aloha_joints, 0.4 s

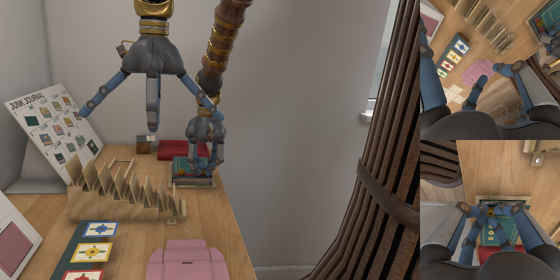R joints -61 93 146 113 116 38 144, 468 -58 58, 0 -1 -100, 89 -45 1, 13, tips 0 -19 179, 19 6 178, -9 14 177, -15 -7 177. L joints 45 106 -120 125 -94 56 4, 540 201 269, 0 0 -100, 29 -96 0, 24, tips 0 22 179, 146 0 157, 0 -21 178, -146 0 158. Torso joints 505. Base. Camera 318 795 434, 15 -94 -30, -98 -18 6
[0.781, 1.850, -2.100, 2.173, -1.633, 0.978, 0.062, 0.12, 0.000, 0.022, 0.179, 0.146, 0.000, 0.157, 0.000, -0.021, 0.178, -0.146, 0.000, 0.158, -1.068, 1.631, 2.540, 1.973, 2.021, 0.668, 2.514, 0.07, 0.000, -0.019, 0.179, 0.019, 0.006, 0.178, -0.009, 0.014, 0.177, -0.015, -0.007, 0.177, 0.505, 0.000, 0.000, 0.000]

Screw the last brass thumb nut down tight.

[0.781, 1.849, -2.101, 2.172, -1.634, 0.977, 0.062, 0.12, 0.000, 0.023, 0.179, 0.146, 0.000, 0.158, 0.000, -0.021, 0.178, -0.147, 0.000, 0.158, -1.069, 1.629, 2.541, 1.969, 2.022, 0.668, 2.515, 0.07, 0.000, -0.020, 0.180, 0.020, 0.006, 0.179, -0.008, 0.015, 0.177, -0.016, -0.007, 0.177, 0.505, 0.000, 0.000, 0.000]
